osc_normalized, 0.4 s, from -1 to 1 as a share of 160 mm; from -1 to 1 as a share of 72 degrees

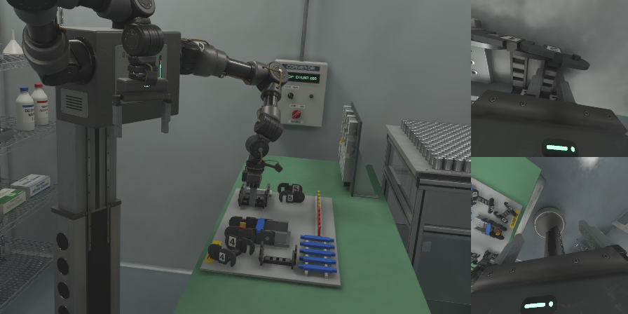R 390 -260 408, 0 0 -100, -33 -94 0, 110. L 293 419 26, 0 0 -100, 45 -89 0, 27. Base. Camera 1267 -1162 687, -54 80 -26, 82 57 6

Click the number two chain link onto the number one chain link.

[0.000, 0.000, 0.000, 0.000, 0.000, 0.000, -1.00, 0.001, 0.001, -0.059, 0.000, 0.000, 0.000, 1.00, 0.000, 0.000, 0.000]
